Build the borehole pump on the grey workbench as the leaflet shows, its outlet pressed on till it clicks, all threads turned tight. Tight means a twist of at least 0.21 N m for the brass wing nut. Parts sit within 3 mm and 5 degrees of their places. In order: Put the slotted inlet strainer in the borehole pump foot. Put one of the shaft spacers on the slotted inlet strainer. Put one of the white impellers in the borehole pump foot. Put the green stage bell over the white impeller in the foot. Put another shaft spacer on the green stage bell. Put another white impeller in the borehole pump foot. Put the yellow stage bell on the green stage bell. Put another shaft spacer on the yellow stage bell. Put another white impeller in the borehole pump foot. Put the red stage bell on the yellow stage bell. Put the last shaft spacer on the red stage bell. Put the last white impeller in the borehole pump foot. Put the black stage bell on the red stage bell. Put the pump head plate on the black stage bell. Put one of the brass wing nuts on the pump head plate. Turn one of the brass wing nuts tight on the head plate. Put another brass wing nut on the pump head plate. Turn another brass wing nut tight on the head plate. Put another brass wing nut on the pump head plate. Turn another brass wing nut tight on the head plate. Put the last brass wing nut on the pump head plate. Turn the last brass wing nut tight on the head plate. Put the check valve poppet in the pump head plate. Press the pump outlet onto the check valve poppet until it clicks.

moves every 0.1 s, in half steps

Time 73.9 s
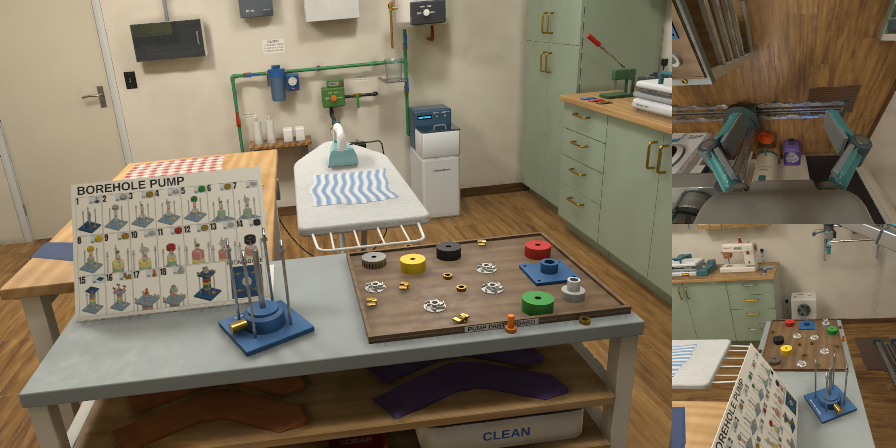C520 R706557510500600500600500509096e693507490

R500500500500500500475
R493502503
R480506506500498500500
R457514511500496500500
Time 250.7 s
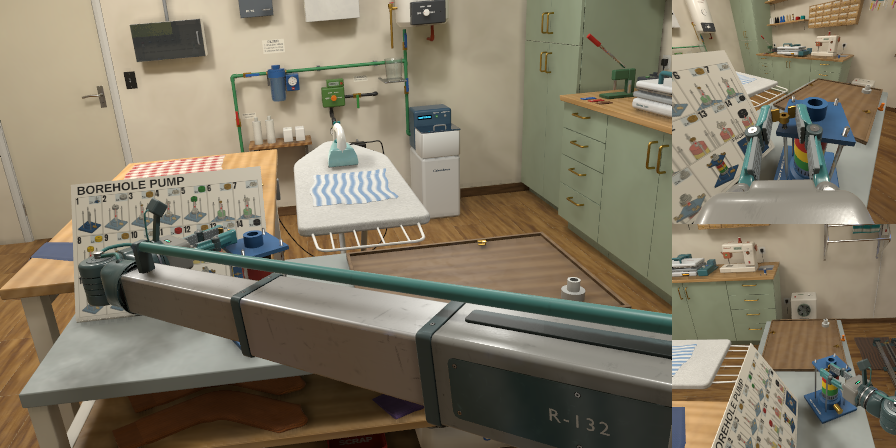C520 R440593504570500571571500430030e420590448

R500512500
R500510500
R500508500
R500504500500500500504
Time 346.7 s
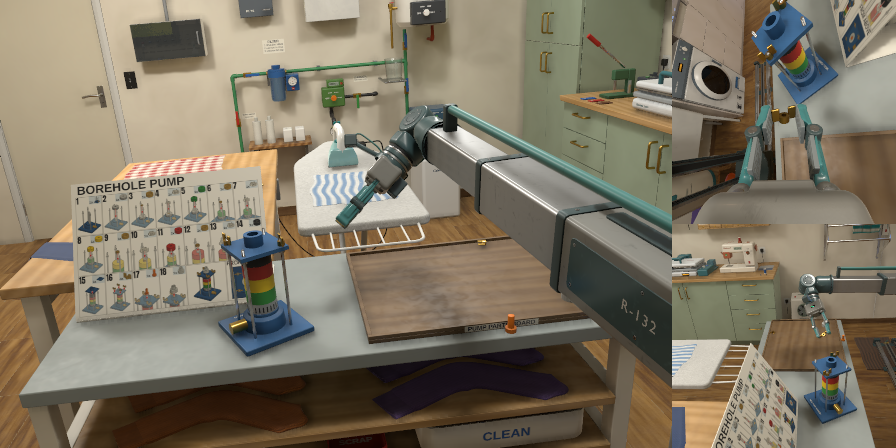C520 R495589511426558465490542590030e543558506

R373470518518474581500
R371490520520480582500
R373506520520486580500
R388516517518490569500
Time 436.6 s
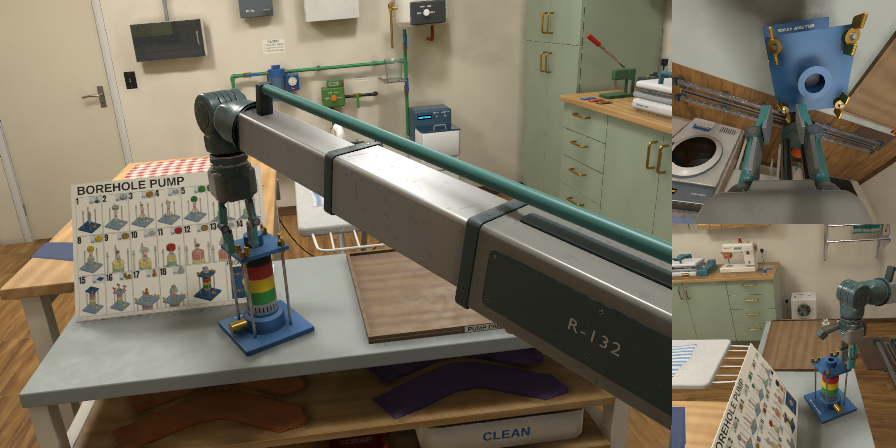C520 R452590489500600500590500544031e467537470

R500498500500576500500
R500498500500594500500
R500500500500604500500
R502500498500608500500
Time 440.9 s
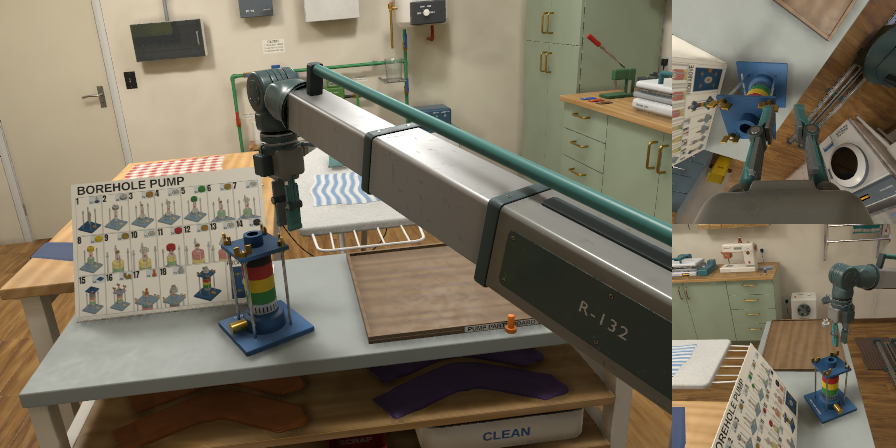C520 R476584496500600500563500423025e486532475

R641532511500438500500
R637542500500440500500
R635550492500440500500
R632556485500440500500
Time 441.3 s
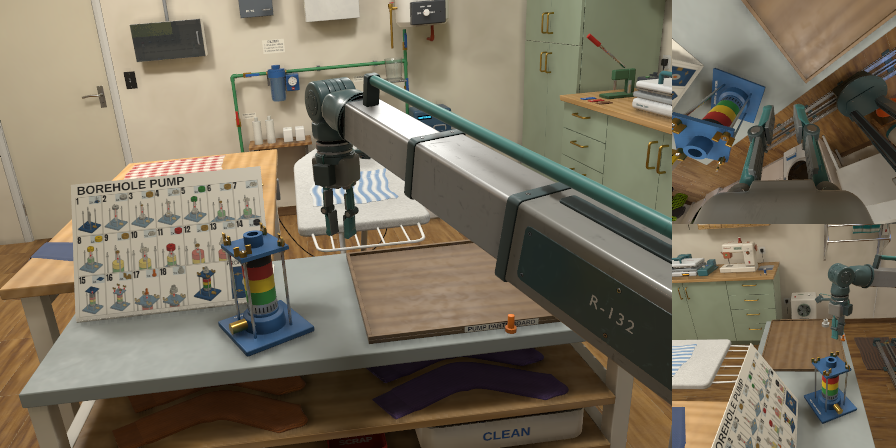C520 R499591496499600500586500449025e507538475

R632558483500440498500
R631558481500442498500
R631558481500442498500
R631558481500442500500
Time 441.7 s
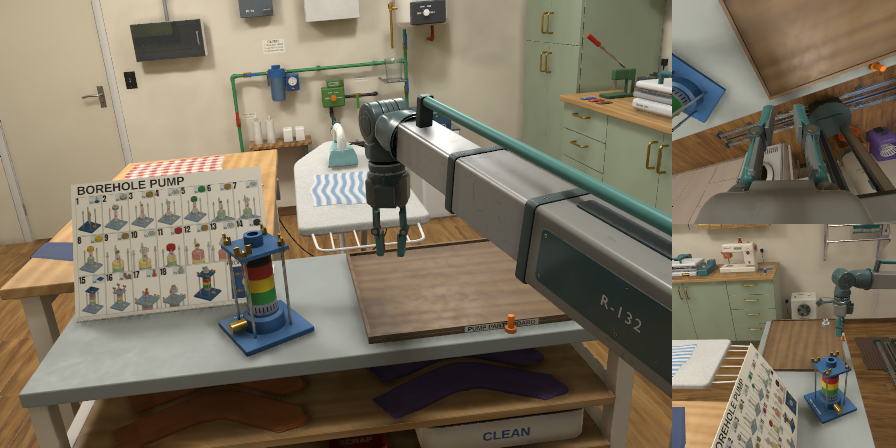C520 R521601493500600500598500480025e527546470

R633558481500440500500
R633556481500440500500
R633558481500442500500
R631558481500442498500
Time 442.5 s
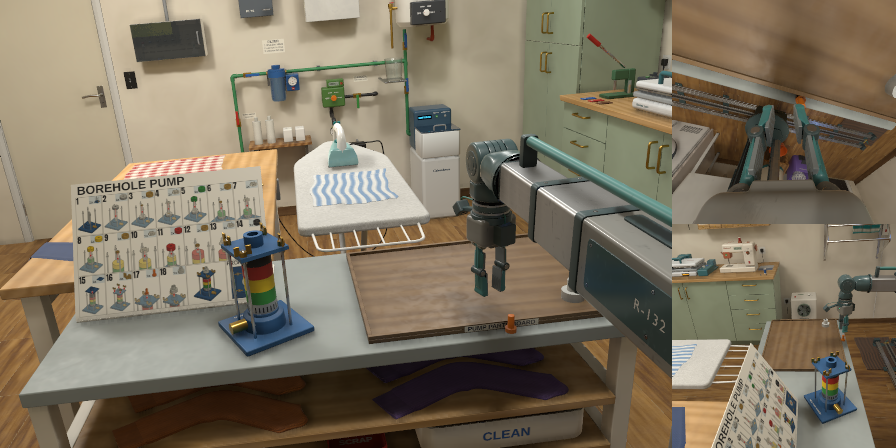C520 R563620487500600500590501544025e565563463

R568530490500468500500
R542518495500480498500
hold
hold
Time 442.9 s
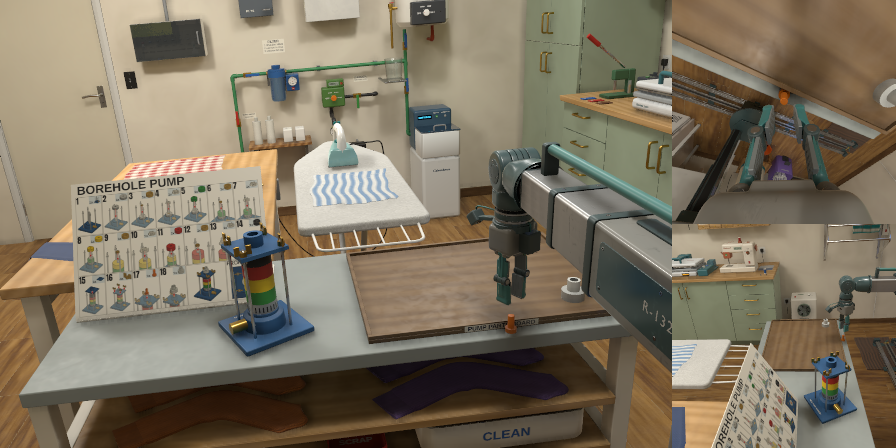C520 R570623486500600500584500554025e572566461

hold
hold
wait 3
R500512500
R500524498
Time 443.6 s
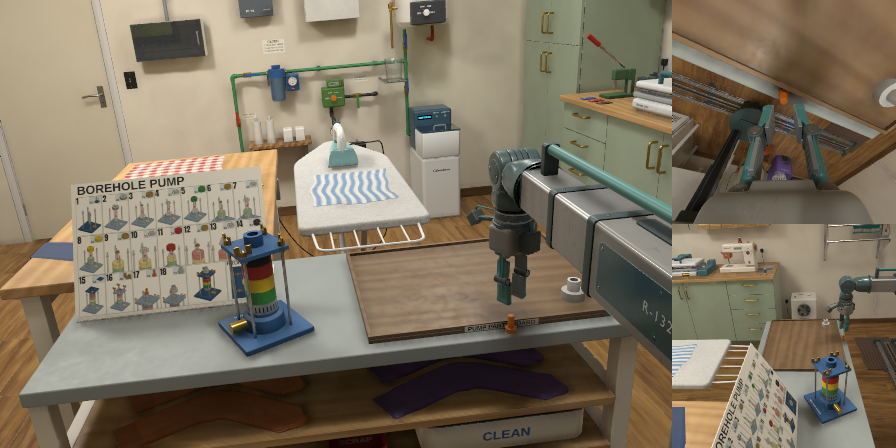C520 R570623486500600500584500554025e572567461

R500540498
R500546500
R500544500
R500538500
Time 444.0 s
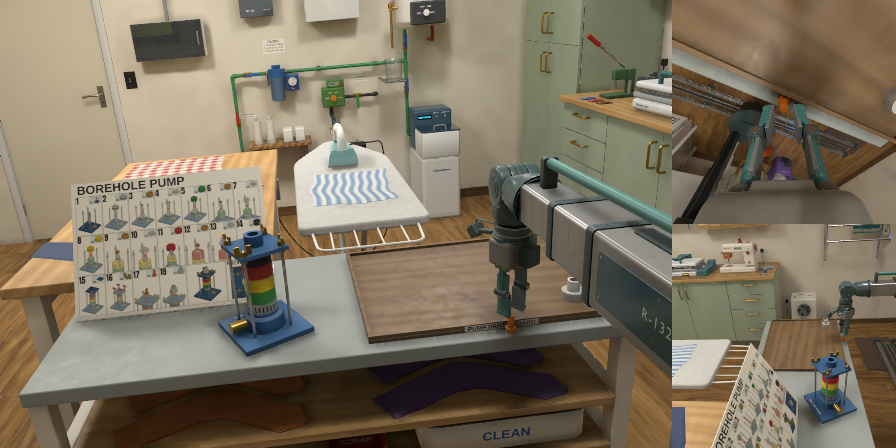C520 R570630486500600500584500554025e572573461

R500524500
hold
hold
hold
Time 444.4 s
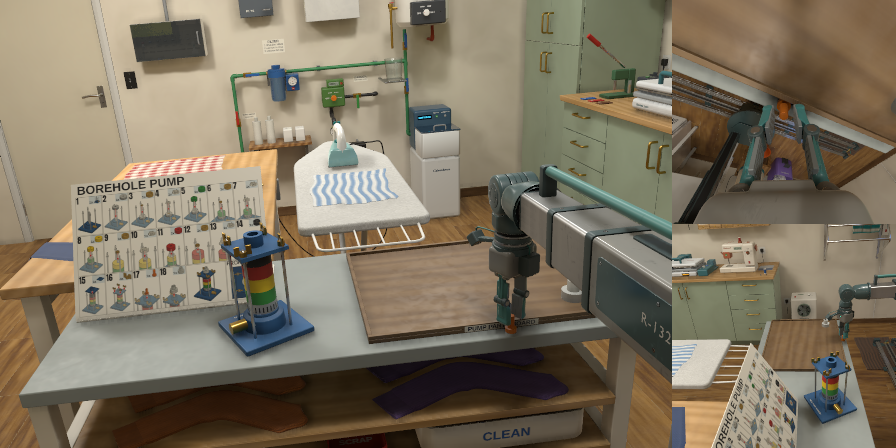C520 R570633486500600500584500554025e572575461

hold
R500500500500500500484
hold
hold
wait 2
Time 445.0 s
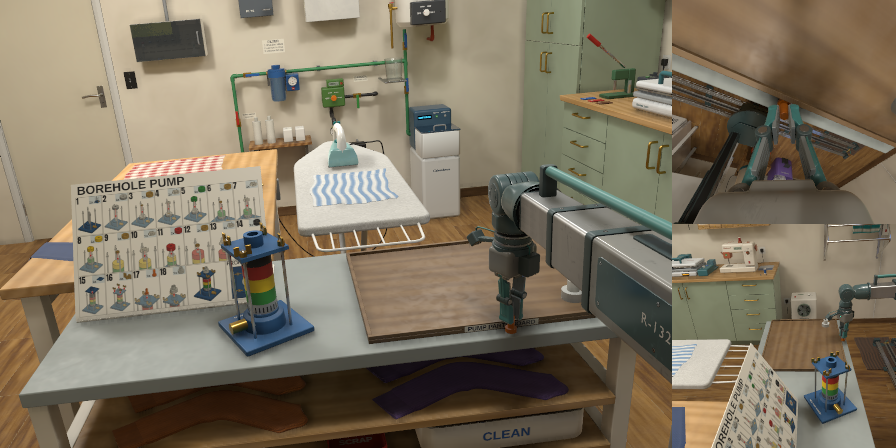C520 R570633486500600500584500554012e572575461

R500500500500500500496
hold
hold
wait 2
R500488500
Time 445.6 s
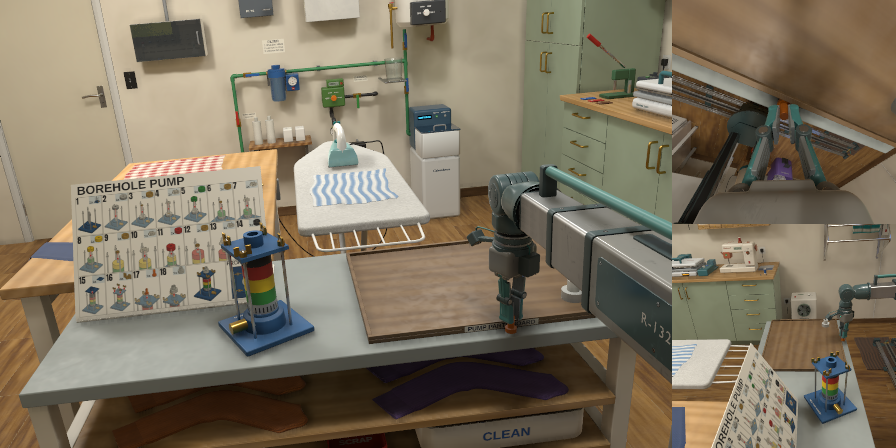C520 R570633486500600500584500554011e572575461

R498472500
R496442499
R487418501
R464402505
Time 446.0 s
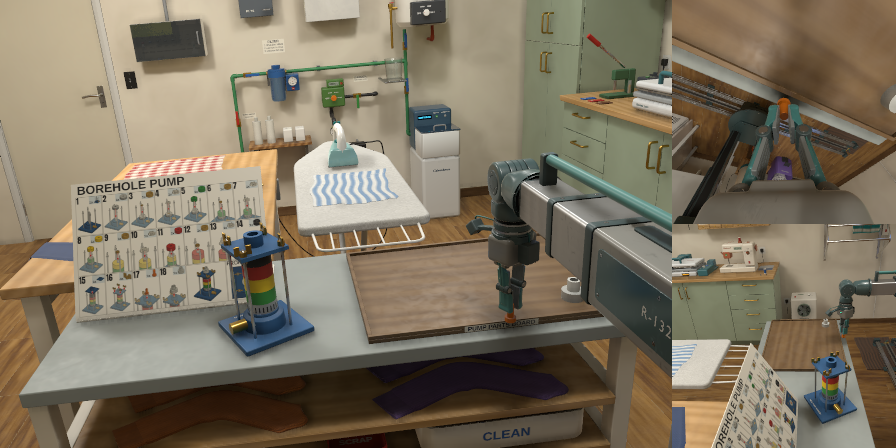C520 R570625486500600500584500554011e572569461

R439400510
R410414512
R390428516
R380440518
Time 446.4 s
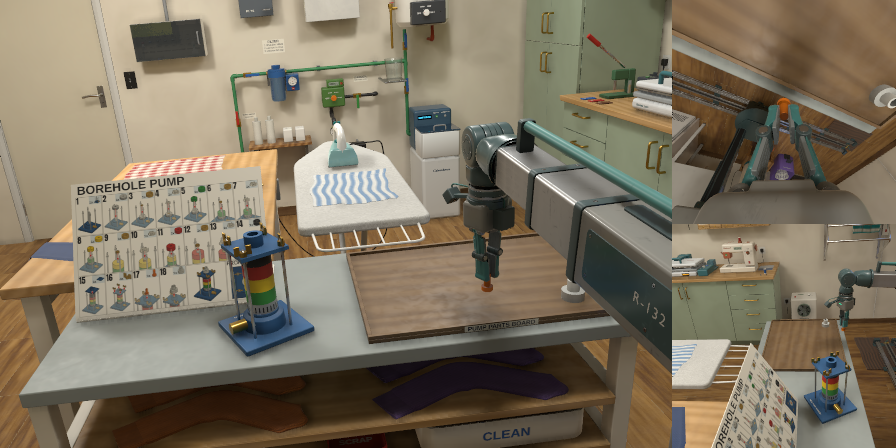C520 R557610487501600500584500554011e561556463

R375446519
R374448516
R374448516
R374448516
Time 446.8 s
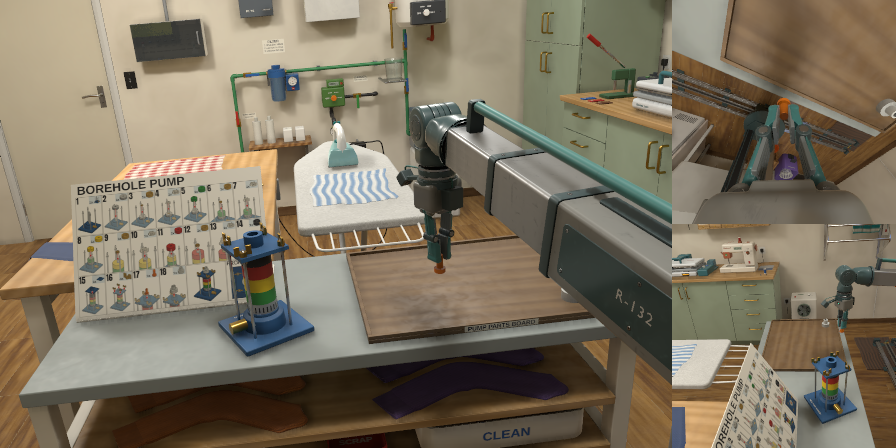C520 R536601490501600500584499554011e543548467

R373448518
R373448518
R373448518
R374448516
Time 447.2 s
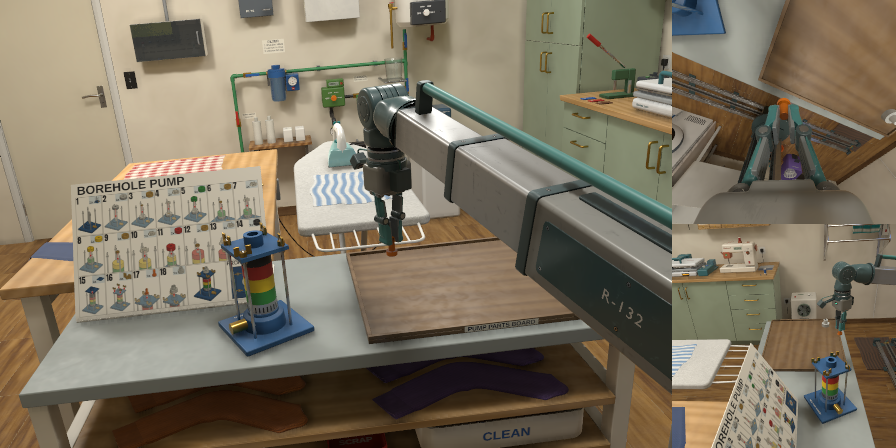C520 R515592494501600500584499554011e524540471

R374448516
R374450516
R373450518
R373454518
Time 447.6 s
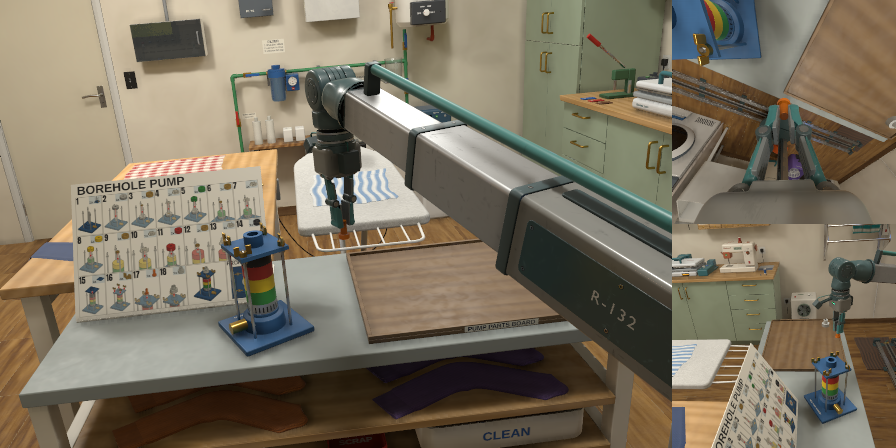C520 R494584496501600500584500554011e505532475

R372462518
R367474519
R367484519
R373494518
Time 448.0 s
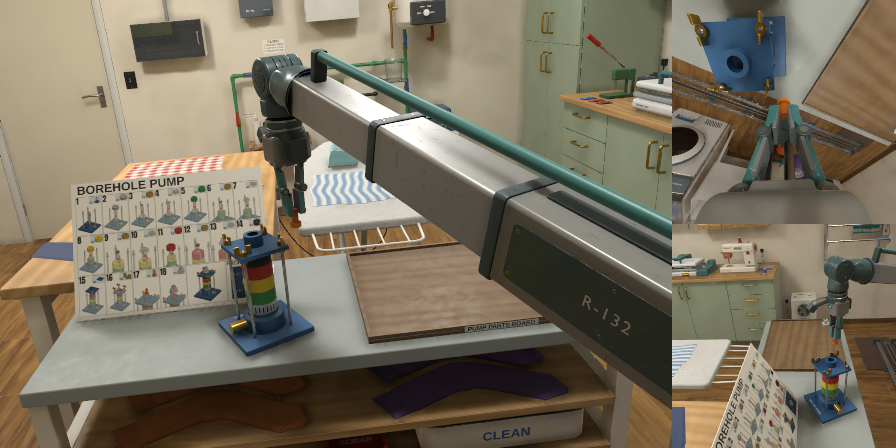C520 R473579500501600500584500554011e485527479

R385500514
R412504512
R439504508
R468502506
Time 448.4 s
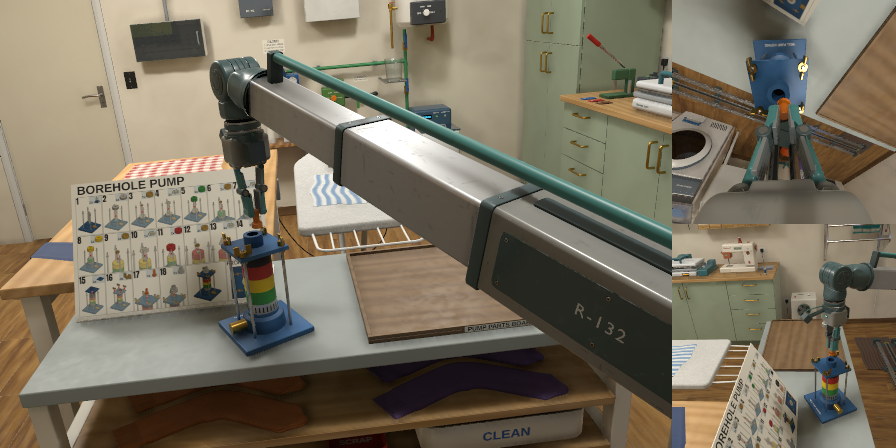C520 R456579502501600500584500554011e470527482

R485502501
hold
hold
hold
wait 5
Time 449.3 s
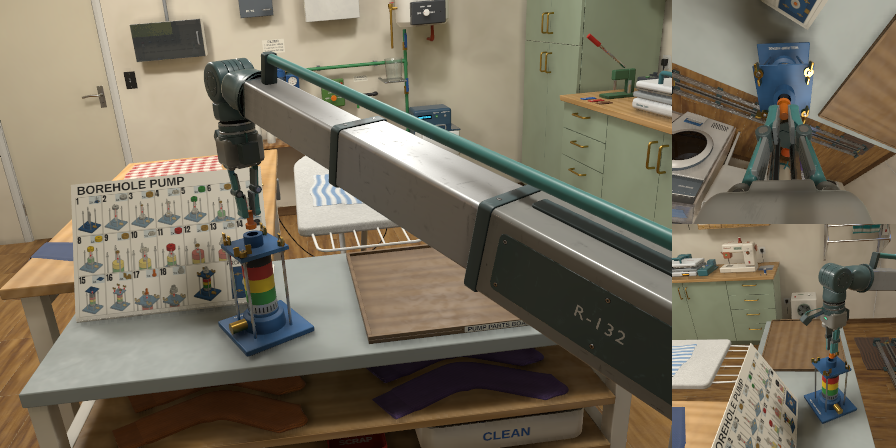C520 R454579502500600500584500554011e469527482

R500504500
R500506502
R502510502
R502512502
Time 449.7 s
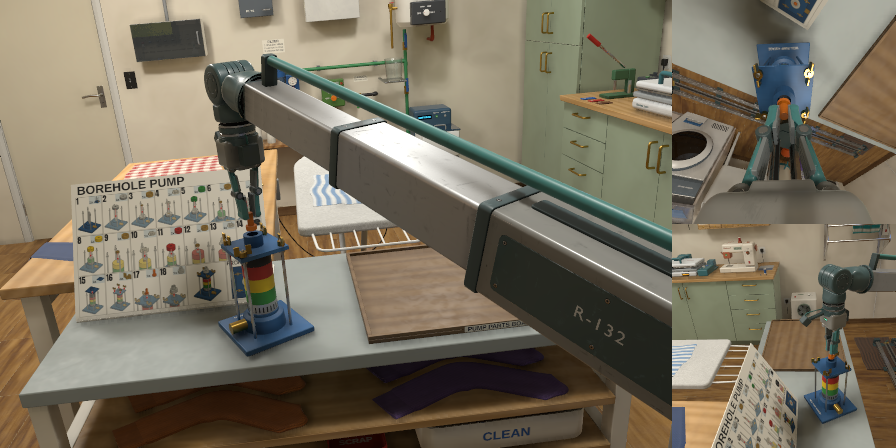C520 R454580502500600500584500554011e469528483

R502514500
R500514500
R500514500
R500514500
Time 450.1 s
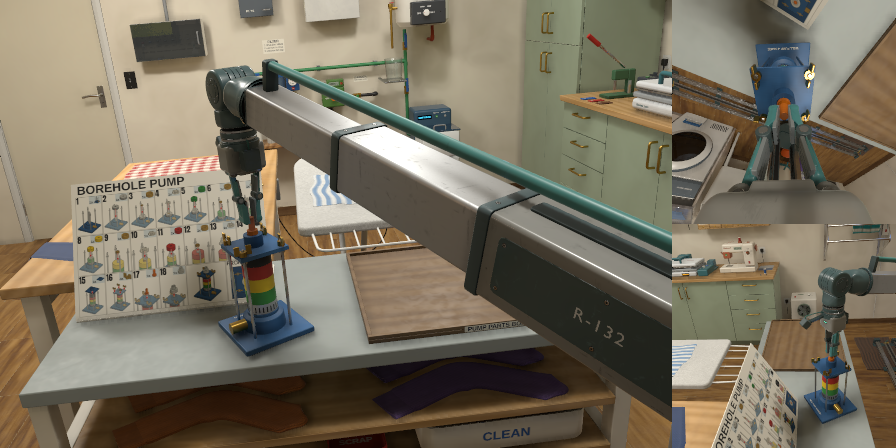C520 R455583502500600500584500554011e469530483

R500514500
R500514500
R500514500
R500514500
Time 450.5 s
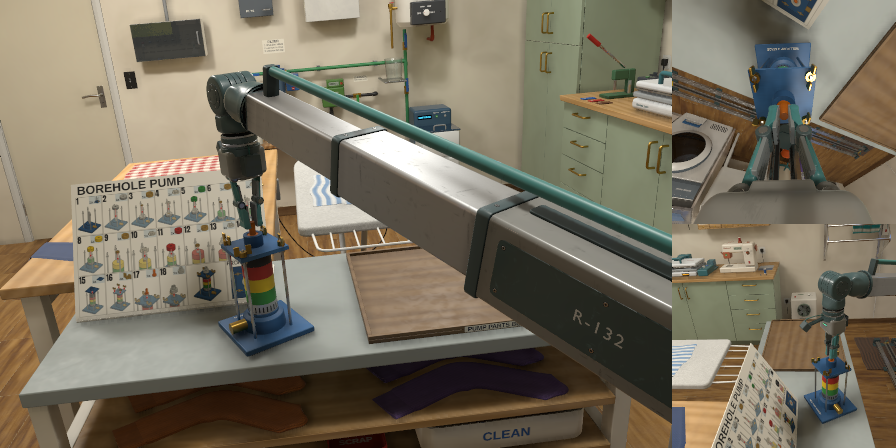C520 R455585502500600500584500554011e469532483

R500514500
R500514500
R500512500
R500508500
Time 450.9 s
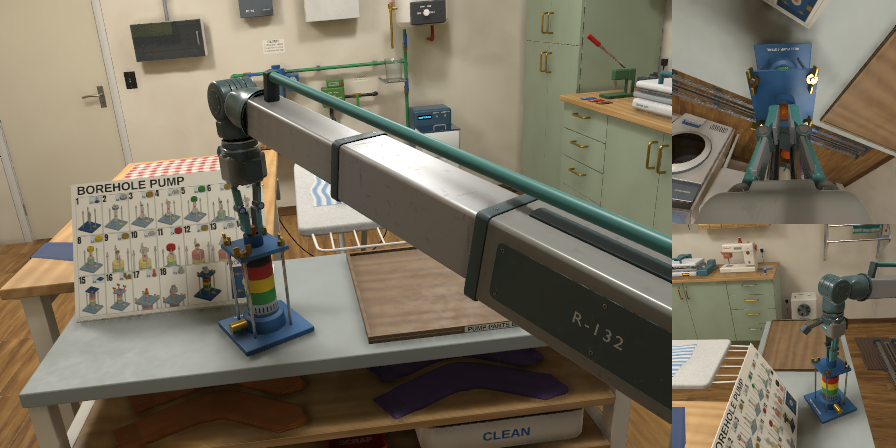C520 R455587502500600500584500554011e469534483

R500504500
hold
hold
R500500500500502500510
hold
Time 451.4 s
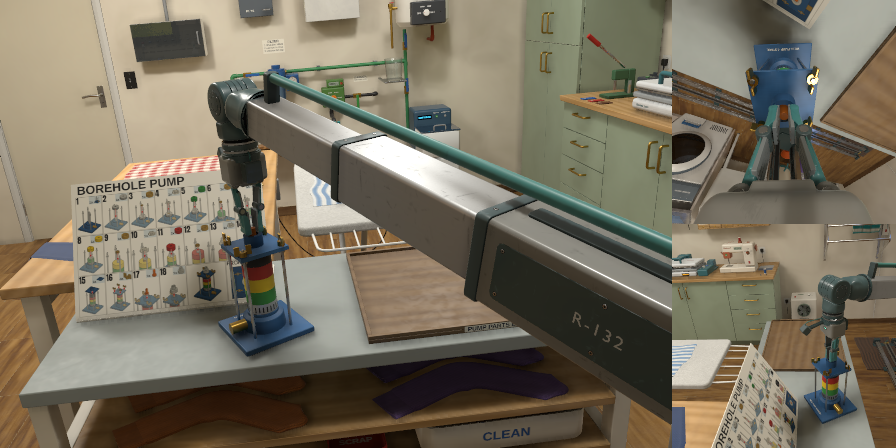C520 R455587502500600500584500554011e469535483

hold
hold
hold
hold
R500488500500498500516
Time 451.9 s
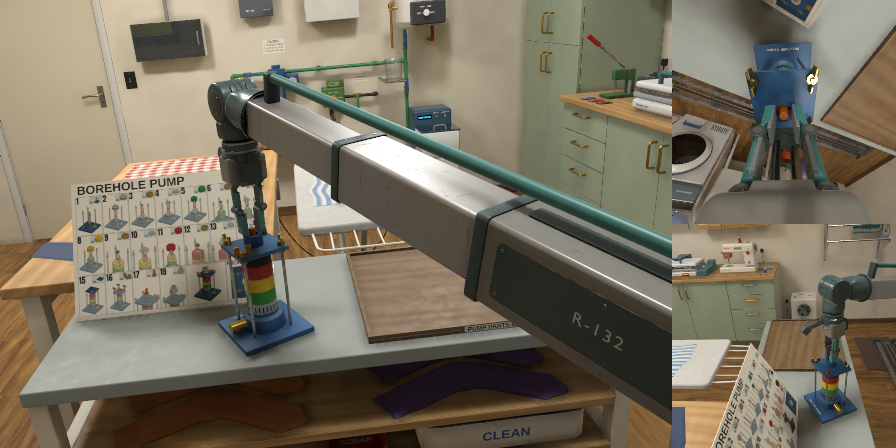C520 R455587502500600500584500554021e469535483

R504474499
R524460501
R554454503
R591466505
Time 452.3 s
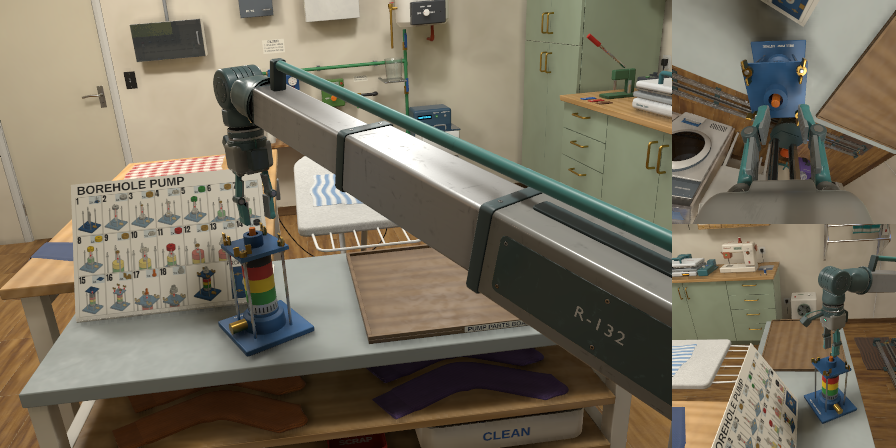C520 R458582503500600500584500554037e472530483

R617482506
R632500505
R636512506
R638524507500502500500
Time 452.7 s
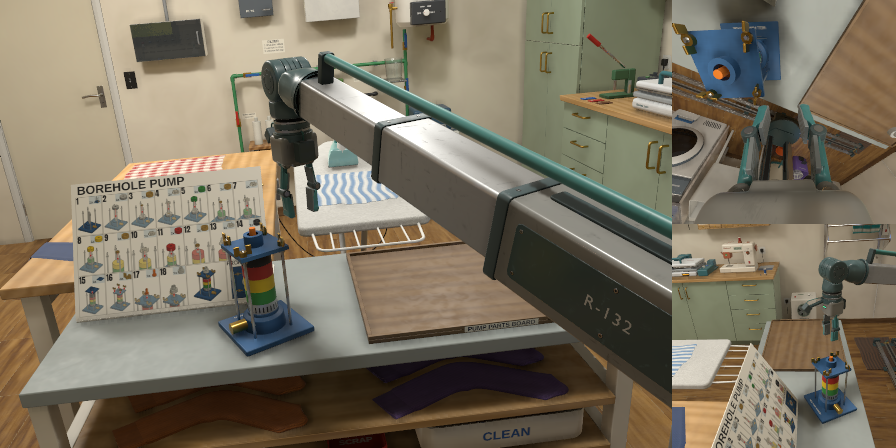C520 R481581504500600500584500554037e491529482

R638530507
R636536506
R633538508
R631540507
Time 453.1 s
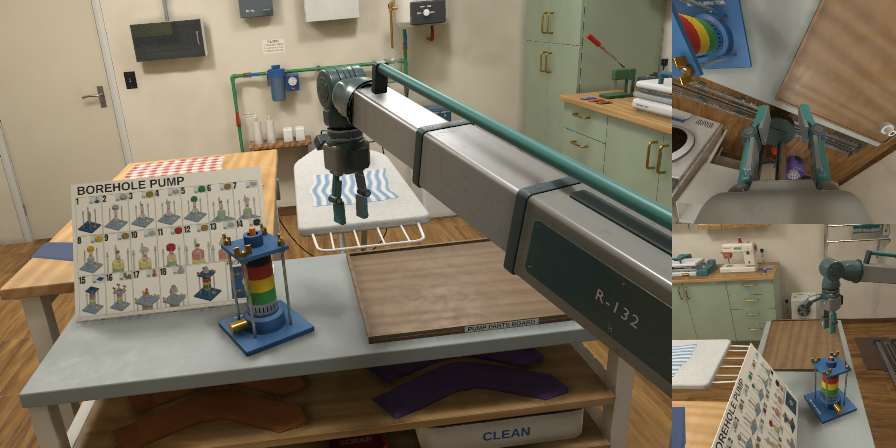C520 R504587505500600500584500554037e511534482

R633540508
R633542508
R634542506
R634542506
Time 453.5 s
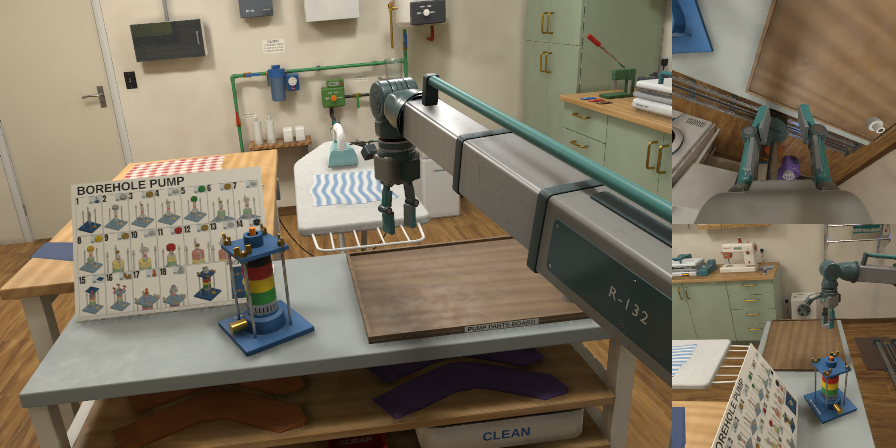C520 R526594506500600500584500554037e531540482

R632540505
R633540508
R633542508
R633542508
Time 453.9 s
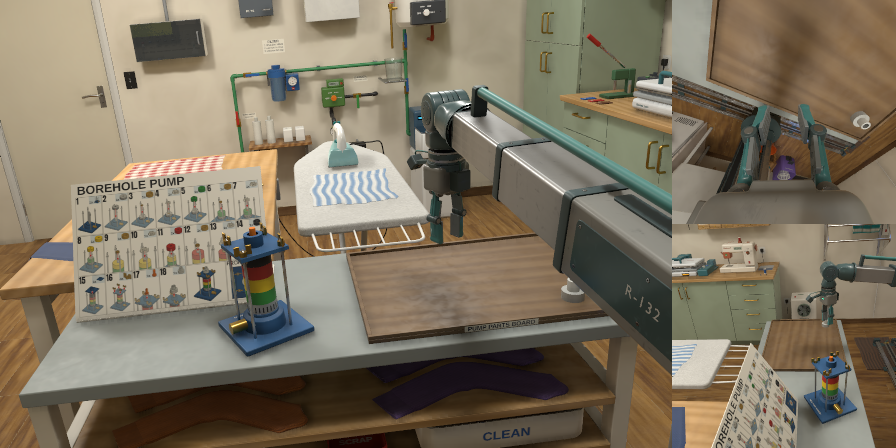C520 R548601507500600500584500554037e551546483

R631542507
R631540507
R633542508
R634540506
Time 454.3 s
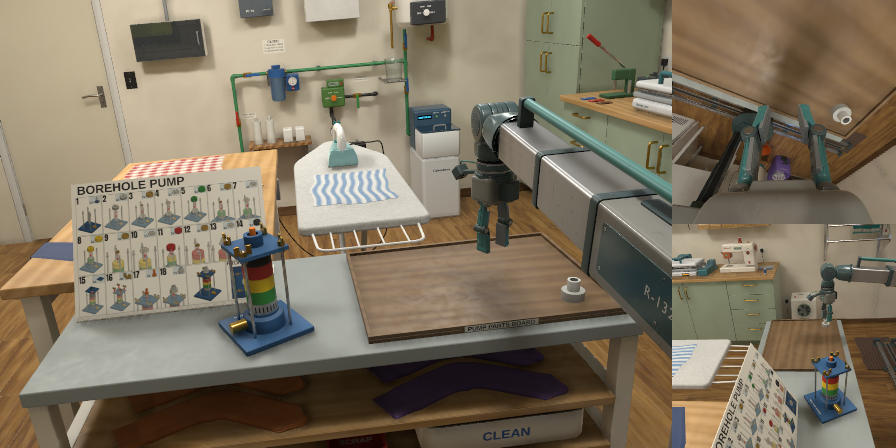C520 R567607508500600500584500554037e570553483

R634540506
R634540506
R631542507
R625538506
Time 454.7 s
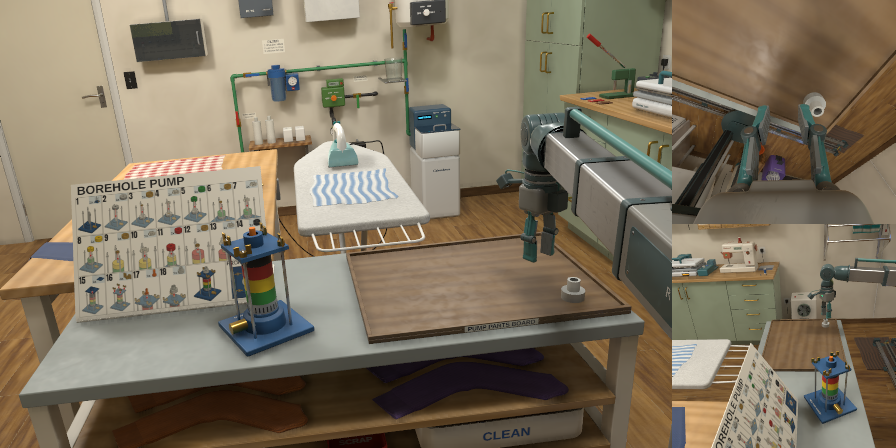C520 R592614509500600500584500554037e589558484

R613534506
R587528504
R561520503
R532510503
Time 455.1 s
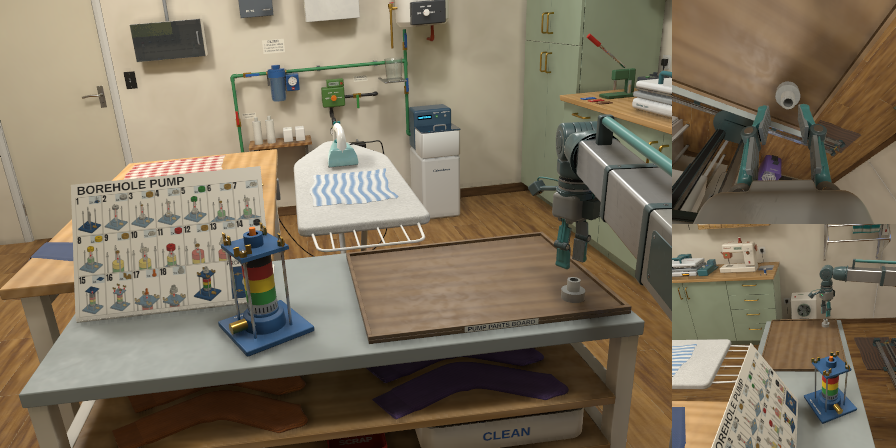C520 R606619510500600500584500554037e603563485

hold
hold
hold
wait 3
R500510498
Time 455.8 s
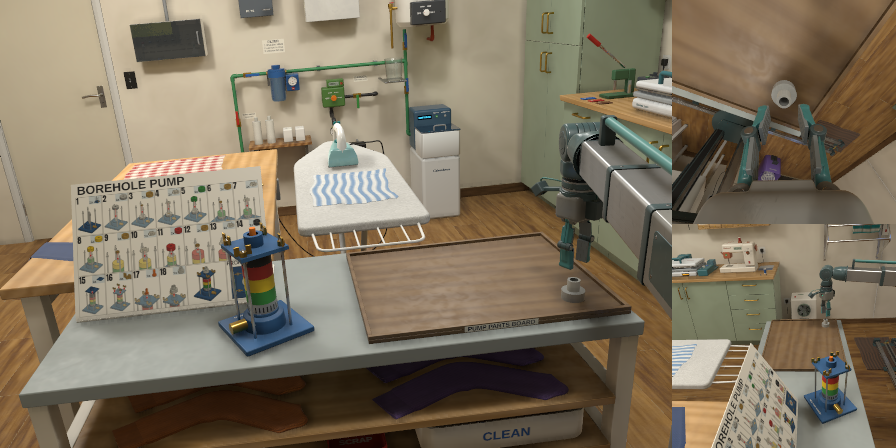C520 R607619510500600500584500554037e604563485

R500520498
R502534498
R502544500
R500548500
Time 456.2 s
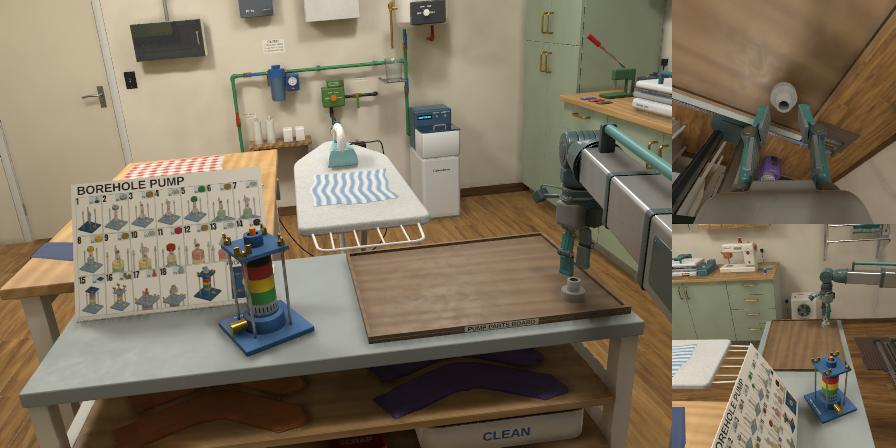C520 R608624510500600500584500554037e605567485

R500546500
R500540500
R500534500
R500522500
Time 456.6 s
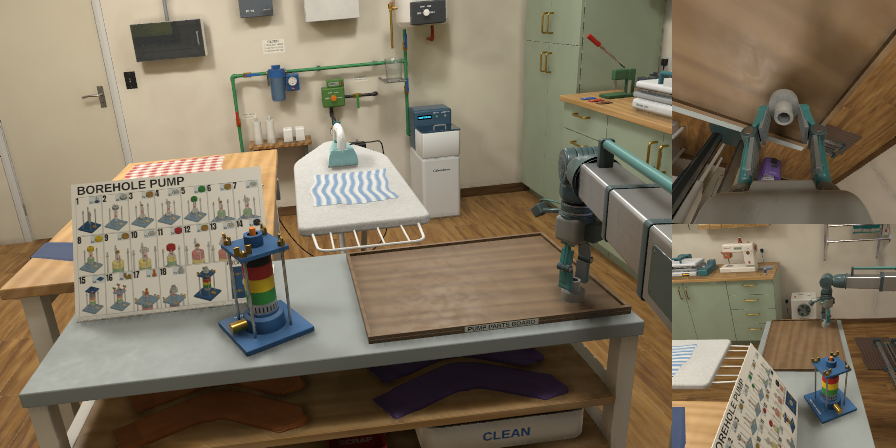C520 R608631510500600500584500554037e605573485

hold
hold
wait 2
R500500500500500500480
hold
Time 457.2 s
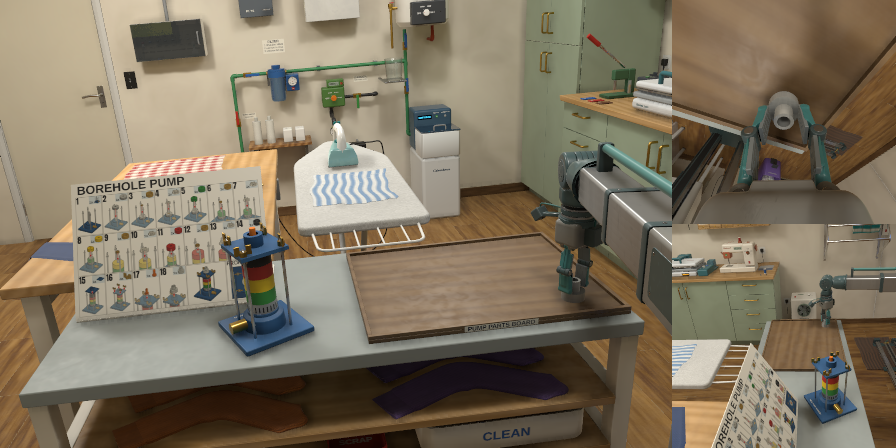C520 R608632510500600500584500554037e604575485

hold
hold
hold
hold
